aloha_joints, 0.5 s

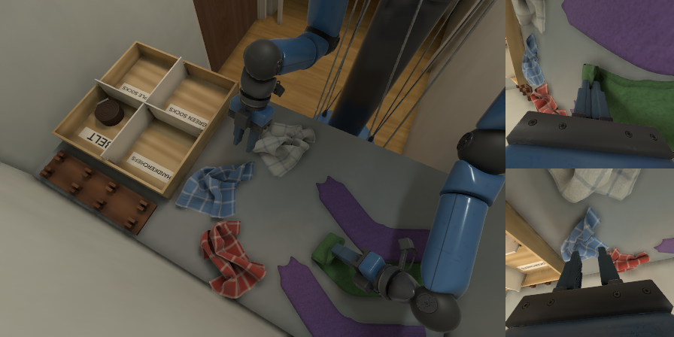R joints 15 -14 139 1 -101 -2, 389 -295 146, 40 -9 -91, 23 97 0, 30. L joints -5 31 55 42 -98 -16, 548 24 43, -27 -64 -72, 27 66 -70, 5. Torso joints 656. Base. Camera 660 -139 731, -33 -17 -93, -36 93 -4
[-0.091, 0.533, 0.954, 0.738, -1.718, -0.276, 0.05, 0.264, -0.249, 2.426, 0.018, -1.760, -0.029, 0.32, 0.656, 0.000, 0.000, 0.000]

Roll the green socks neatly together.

[-0.075, 0.553, 0.897, 0.730, -1.701, -0.314, 0.09, 0.265, -0.249, 2.426, 0.018, -1.760, -0.030, 0.32, 0.656, 0.000, 0.000, 0.000]
